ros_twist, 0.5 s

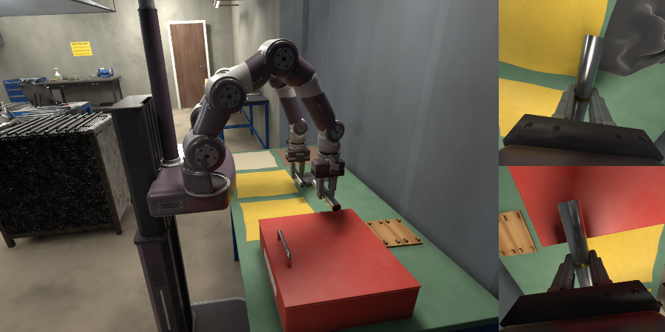R 445 -129 160, 0 0 -100, -100 1 0, 30. L 440 175 90, -1 0 -100, 100 0 -1, 29. Base. Camera 100 -915 631, 11 91 -40, 99 -14 -4

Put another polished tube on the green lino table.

right_twist: {linear: {x: 0.000, y: 0.004, z: 0.001}, angular: {x: -0.01, y: 0.00, z: 0.00}}
right_gripper: {position: 0.000}
left_twist: {linear: {x: 0.000, y: 0.003, z: -0.001}, angular: {x: -0.01, y: 0.00, z: 0.00}}
left_gripper: {position: 0.000}
cmd_vel: {linear: {x: -0.140, y: 0.216}, angular: {z: 0.011}}
